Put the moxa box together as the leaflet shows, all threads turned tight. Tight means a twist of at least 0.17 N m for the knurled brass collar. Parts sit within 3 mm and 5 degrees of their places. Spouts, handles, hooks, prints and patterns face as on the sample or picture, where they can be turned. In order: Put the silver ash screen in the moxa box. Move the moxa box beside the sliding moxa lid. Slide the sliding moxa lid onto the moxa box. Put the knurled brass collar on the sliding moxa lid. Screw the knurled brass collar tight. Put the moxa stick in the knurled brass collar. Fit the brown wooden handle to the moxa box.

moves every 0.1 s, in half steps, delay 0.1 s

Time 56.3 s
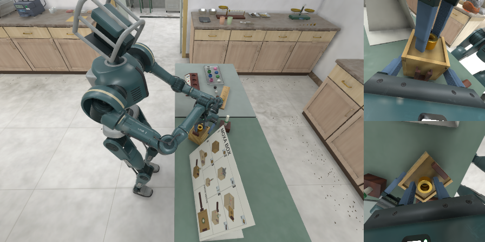C547 R531706420499600500413499451045e486663361 L536713427449540424417499555093e496680498

R500500500499388499500
R501500501499386499500
R500500500500388500500
R500500500500388500500
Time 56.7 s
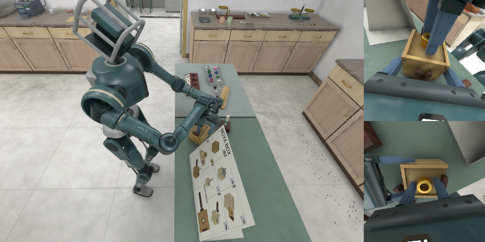C547 R531706420500600499475499403045e488658359 L536713427449541424417499555093e496680498

R500500500500388500500
R501500501501388499500
R500500500500388500500
R500500500500388500500
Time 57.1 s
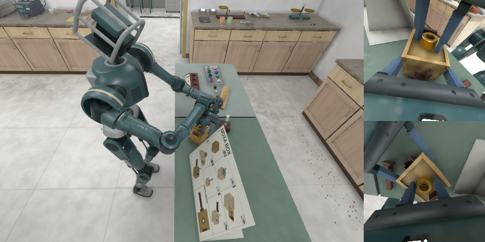C547 R531706420500600500553499415045e489654358 L536713427449540424417499555093e496680498

R500500500500388500500e503490497
R501500501500388500500
R500500503500388500500
R501500501500388500500
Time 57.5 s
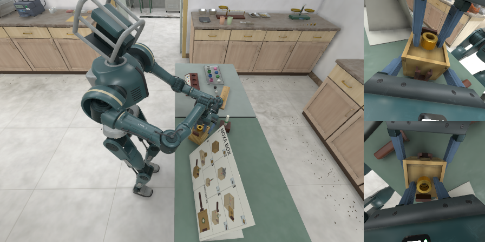C547 R531706420500600499598500479045e490651357 L536713427449540424417499555093e496680498

R500500500500388500500
R500502500500388500500
R500502500501388499500
R500500500501388499500
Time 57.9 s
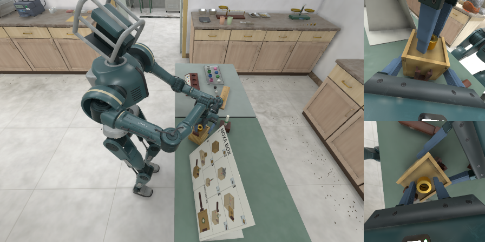C547 R531706420500600499583500556045e491647357 L536713427449540424417499555093e496680498

R500500500500388500500
R501500501500388500500
R501500501500388500500
R500500500499386499500
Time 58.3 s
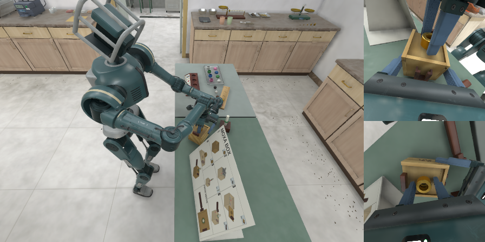C547 R531706420500600500517500599045e491645357 L536713427449540424417499555093e496680498

R500500500499388499500
R500500500500390500500
R500500500500424500500
R500500500500468500500
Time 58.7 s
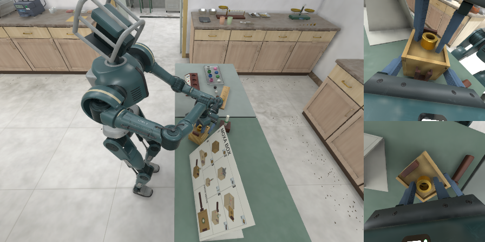C547 R531706420500600500443500582045e492642357 L536713427449540424417499555093e496680498

hold
R500500500500500500485
hold
hold
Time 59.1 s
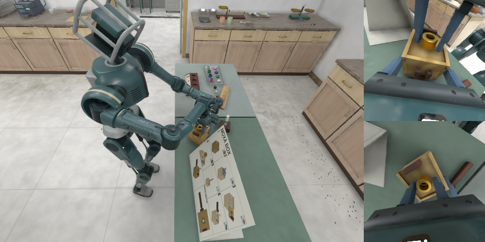C547 R531705420500600500437500578038e492642357 L536713427449540424417499555093e496680498

hold
R501502499500502500500
R501502499500536500496
R501502499500582500500
R501502501501608501500
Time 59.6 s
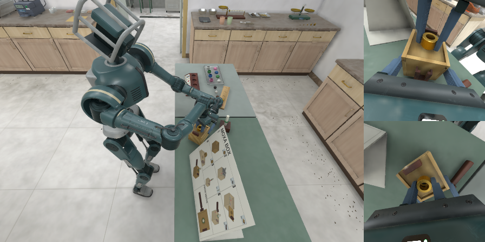C547 R531705420500600500445500584034e492642357 L536713427449540424417499555093e496680498

R501502501501614501500
R501502501501616501500e497518503
R500502500500614500500
R500502500501614501500
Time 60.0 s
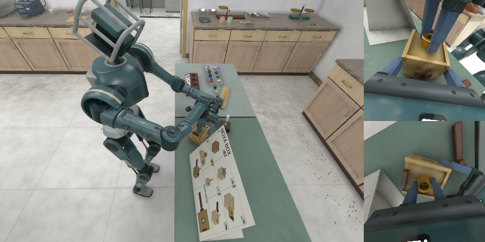C547 R531706420500600500522500598034e491645357 L536713427449540424417499555093e496680498

R500502500501616501500
R501502501501616501500
R501502501500616500500
R501502501501616501500
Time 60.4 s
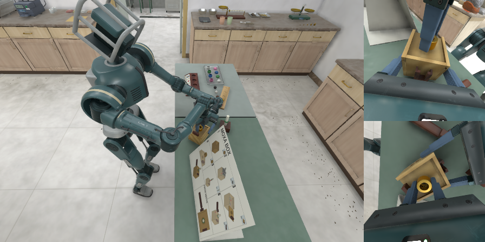C547 R531706420500600499586501550034e491647357 L536713427449541424417499555093e496680498

R501502501503616500500
R501502501501616501500
R501502501500614500500e494524506
R501502501501614499500
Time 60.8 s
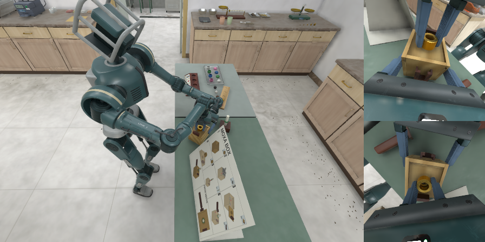C547 R531706420500600499595500470034e490650358 L536713427449541424417499555093e496680498

R500502500501616499500
R501502499501616501500
R503502500501614501500
R503502500500616500500
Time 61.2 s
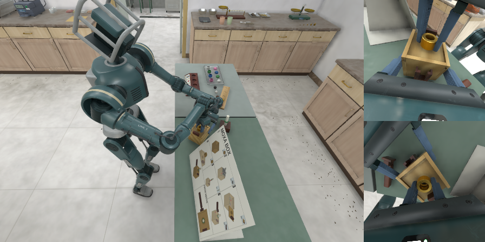C547 R531706420500600499544499410034e489654359 L536713427449540424417499555093e496680498

R503502500501616499500
R501502499501616499500
R501502499501616499500
R501502499500616500500
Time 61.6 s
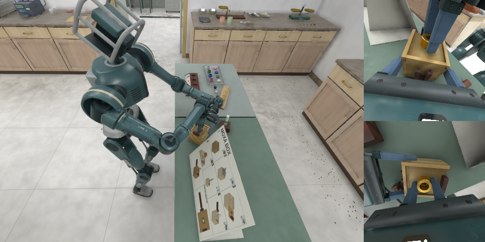C547 R531706420500600499463499407034e488658360 L536713427449541424417499555093e496680498

R501502499500616500500
R501502499500616500500e489528512
R501502499500614500500
R501502499500616500500
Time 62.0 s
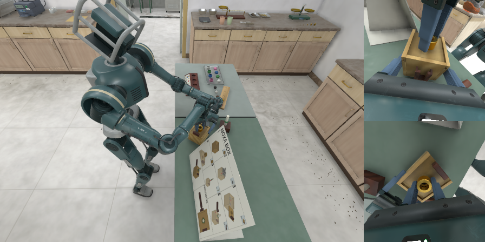C547 R531706420499600499407499464034e486663362 L536713427449540424417499555093e496680498

R503500500500612500500
R503500500501578499500
R501500499501536499500
hold
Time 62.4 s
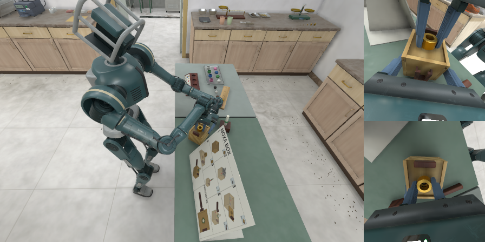C547 R531706420499600500407499536034e484667364 L536713427449540424417499555093e496680498

hold
R503502500500498500511
hold
hold
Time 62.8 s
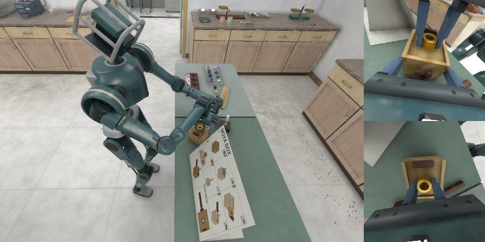C547 R531706420499600500408499539034e484668364 L536713427449540424416499555093e496680498

R499500501
R499500501500496500500
R500500500500464500500
R500500500499420499500
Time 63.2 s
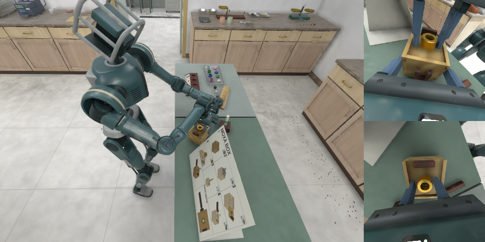C547 R531706420499600500408500538045e484668364 L536713427449540424417499555093e496680498

R500500500499394499500
R500500500500384500500
R500500500500384500500
R500500500500384500500
